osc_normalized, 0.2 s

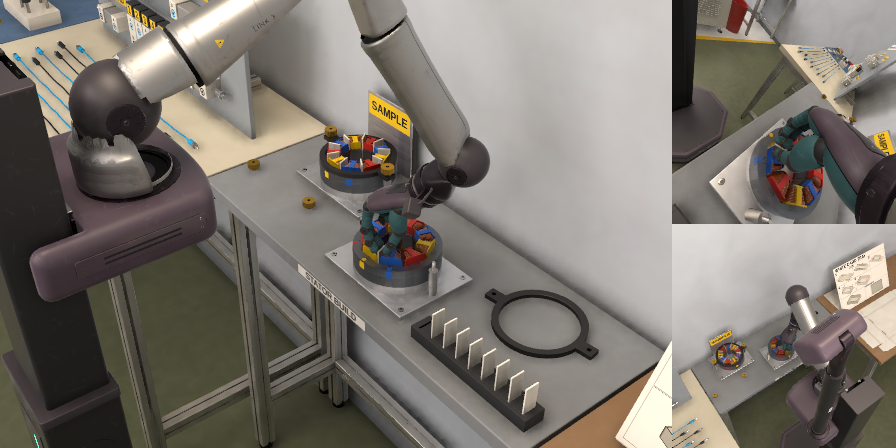R 443 -75 938, -3 7 -100, -36 93 7, 5, tips 15 39 124, 23 58 125, 6 59 125, -10 43 56, -22 41 51. Base. Camera -268 -969 1806, 46 67 -58, 81 -58 -2

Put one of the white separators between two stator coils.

[0.000, 0.000, 0.000, 0.000, 0.000, 0.000, 0.63, 0.000, -0.008, 0.004, -0.001, 0.011, -0.002, 0.000, 0.000, 0.000, 0.000, -0.002, 0.021, 0.006, -0.007, 0.026, 0.000, 0.000, 0.000]
